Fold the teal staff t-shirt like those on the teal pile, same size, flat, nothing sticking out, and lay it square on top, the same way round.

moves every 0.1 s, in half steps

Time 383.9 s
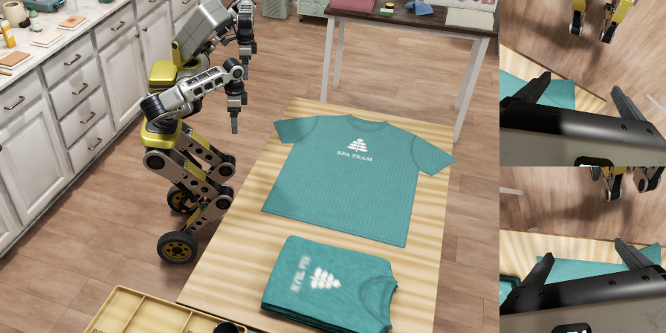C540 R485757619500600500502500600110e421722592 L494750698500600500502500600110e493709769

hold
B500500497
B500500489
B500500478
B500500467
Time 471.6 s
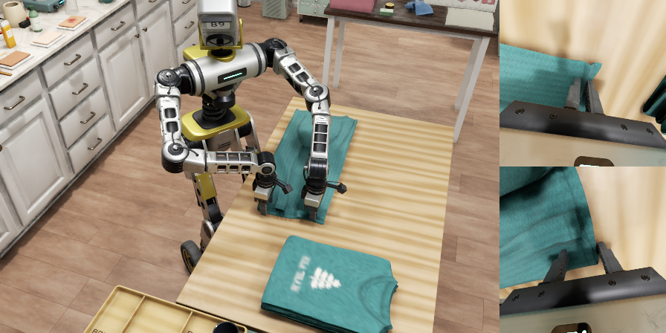C540 R513807561503600508464509407054e440742553 L552807548500600500464500407010e558731617

hold
R501504502502500499497
hold
R500504500500500500497
hold
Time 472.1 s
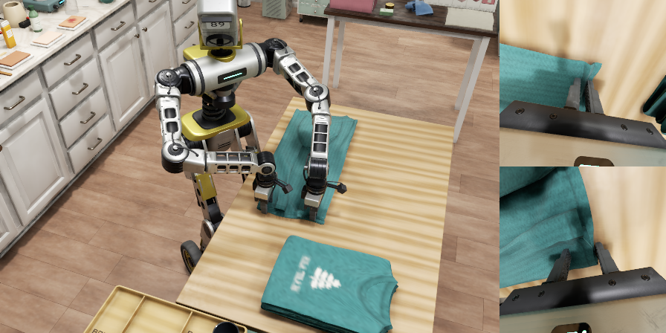C540 R513807561504600509464509407046e440743553 L552807548500600500464500407010e558731617

R500502500500500500497
hold
hold
hold
hold
R502502506504500500497
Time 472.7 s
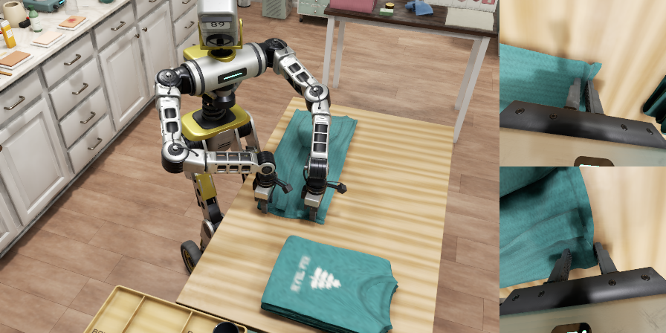C540 R513807562504600509464510407040e440743553 L552807548500600500464500407010e558731617

R504502509506500500500
R504502509504500499497
hold
R503504501502500499497
hold
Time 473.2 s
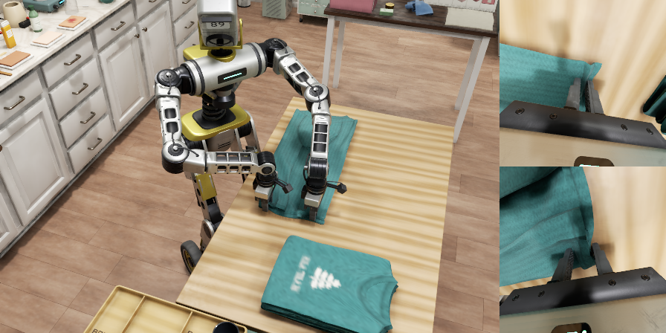C540 R513807563504599512464512407035e440743553 L552807548500600499464500407010e558731617

R502504499500500500497
hold
hold
hold
R504502505506500498497
R505502509511500496500
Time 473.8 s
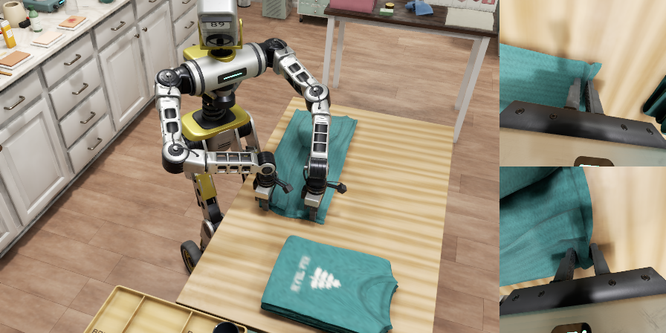C540 R514807563505599512464513408030e440743553 L552807548500600500464500407010e558731617

R504502509509500496497
hold
R501504504502498499497
hold
R503504501500500500497
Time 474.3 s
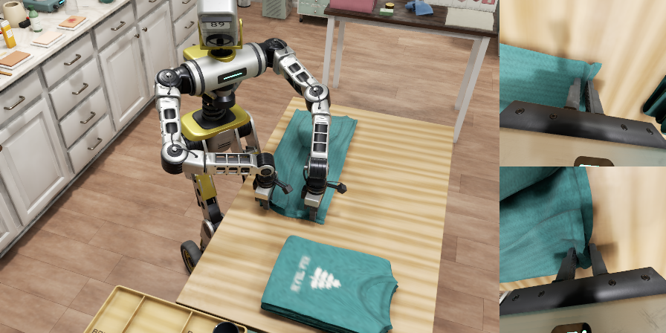C540 R514807564506599516465517408025e439744553 L552807548500600500464500407010e558731617

hold
R503504501500500500497
hold
hold
R500502500502498499490 L500506500501500502495
